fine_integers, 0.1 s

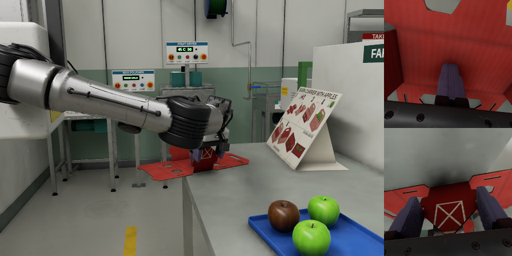R 546 48 919, -10 33 -94, -96 -26 1, 78. L 530 148 865, 0 0 -100, -26 97 0, 0. Base. Camera 247 -994 1209, 22 96 -18, 97 -23 -2
54592,4799,91908,-23058,17633,4165,7775,52983,14759,86500,4102,-31131,13,0,0,0,0

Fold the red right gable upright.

54451,4823,91509,-23060,17634,4162,7347,52920,14772,86461,4091,-31123,27,162,-2,-3,2
